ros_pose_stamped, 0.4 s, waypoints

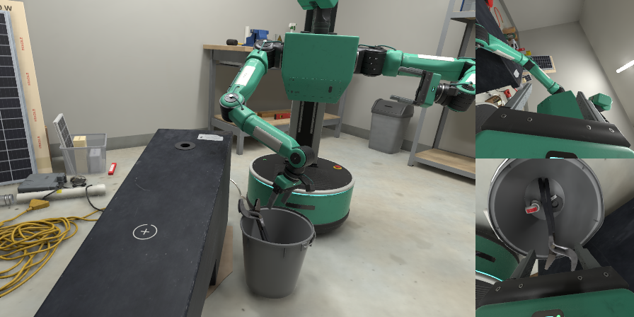R 592 -112 344, -11 -31 -94, 82 -57 9, 80. L 450 261 795, -10 -98 16, -35 18 92, 92. Camera 1643 -118 874, -93 -14 -33, -16 98 6
right_pose: {position: {x: 0.5924, y: -0.1119, z: 0.3445}, orientation: {x: 0.877, y: 0.450, z: -0.122, w: 0.115}}
right_gripper: {position: 0.0797}
left_pose: {position: {x: 0.4505, y: 0.2610, z: 0.7950}, orientation: {x: 0.631, y: -0.150, z: 0.104, w: 0.754}}
left_gripper: {position: 0.0921}

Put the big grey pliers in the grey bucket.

right_pose: {position: {x: 0.5928, y: -0.1112, z: 0.4218}, orientation: {x: 0.877, y: 0.450, z: -0.123, w: 0.115}}
left_pose: {position: {x: 0.4505, y: 0.2610, z: 0.7951}, orientation: {x: 0.632, y: -0.150, z: 0.105, w: 0.753}}
